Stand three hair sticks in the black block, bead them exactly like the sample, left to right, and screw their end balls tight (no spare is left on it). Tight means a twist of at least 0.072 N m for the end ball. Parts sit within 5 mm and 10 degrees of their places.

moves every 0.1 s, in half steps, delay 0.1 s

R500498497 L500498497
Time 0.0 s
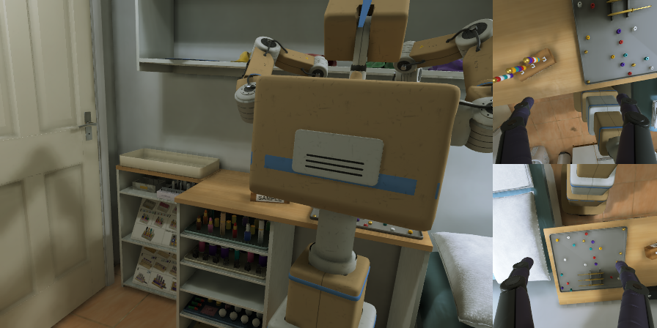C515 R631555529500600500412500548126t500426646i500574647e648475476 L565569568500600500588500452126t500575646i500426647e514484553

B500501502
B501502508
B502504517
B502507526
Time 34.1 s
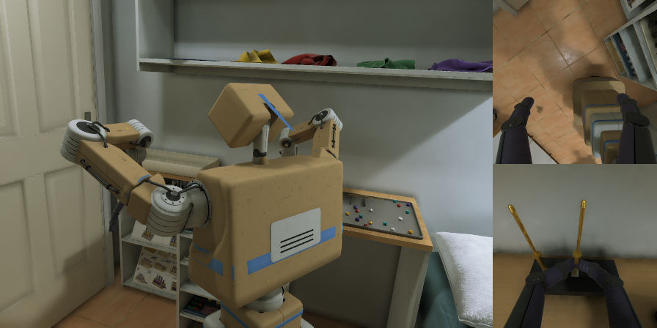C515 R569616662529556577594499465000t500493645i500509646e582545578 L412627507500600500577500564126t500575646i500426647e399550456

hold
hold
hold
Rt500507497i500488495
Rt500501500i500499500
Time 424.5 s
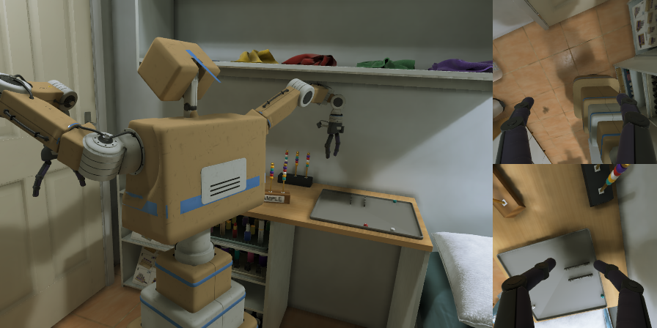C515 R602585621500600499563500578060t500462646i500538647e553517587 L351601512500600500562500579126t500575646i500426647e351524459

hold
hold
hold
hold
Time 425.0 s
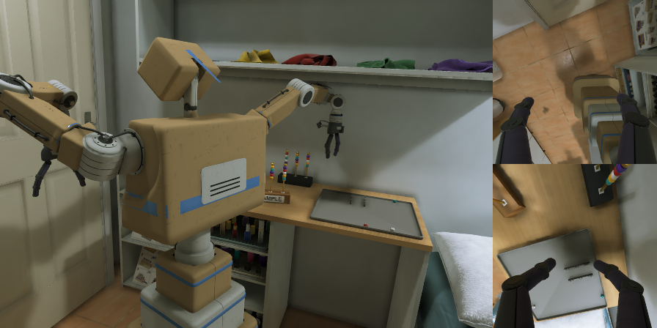C515 R602585621500600499563500578060t500462646i500538647e553517587 L351601512500600500562500579126t500575646i500426647e351524459

done
